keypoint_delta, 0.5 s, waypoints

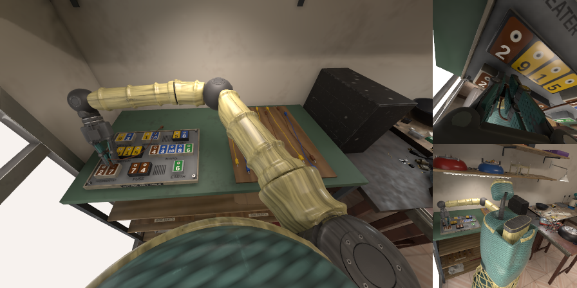R -427 466 363, 20 87 -46, 91 0 40, 11. Base. Head -22 46. Camera 527, 0 72 69, 100 0 0

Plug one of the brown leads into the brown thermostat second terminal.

R500495500491502498511501507 B500500499 E501500
